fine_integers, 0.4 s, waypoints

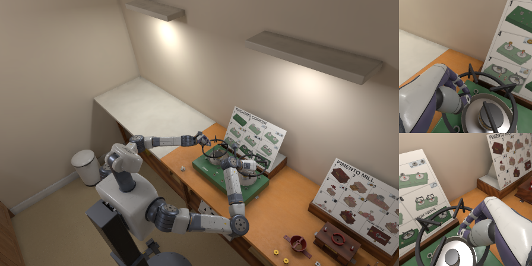R 674 -296 1104, 58 28 -77, 44 -90 0, 0, tips 15 40 124, 16 54 125, 7 45 63, -10 42 56, -22 42 51. L 731 69 1032, 38 -52 -77, -81 -59 0, 0, tips 14 -44 122, 16 -59 123, 6 -45 63, -10 -42 56, -22 -41 51. Base. Camera -265 -845 2323, 53 53 -66, 63 -77 -11
67401,-29565,110409,-27507,-6362,-9932,0,1504,3952,12421,1641,5385,12544,675,4533,6262,-1002,4195,5601,-2189,4151,5100,73095,6920,103228,24018,-12178,8733,0,1437,-4416,12211,1598,-5877,12327,647,-4459,6263,-1006,-4213,5613,-2171,-4136,5101,0,0,0

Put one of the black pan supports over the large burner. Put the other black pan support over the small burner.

66438,-26819,103113,-26709,-7879,-9813,0,1958,7179,10685,2256,2349,10724,675,4536,6255,-1049,4144,5667,-2121,4066,5177,71348,3083,102036,24406,-11518,9011,0,1944,-6842,10888,2052,-3532,11230,644,-4462,6256,-1056,-4167,5663,-2111,-4051,5184,1,-1,5
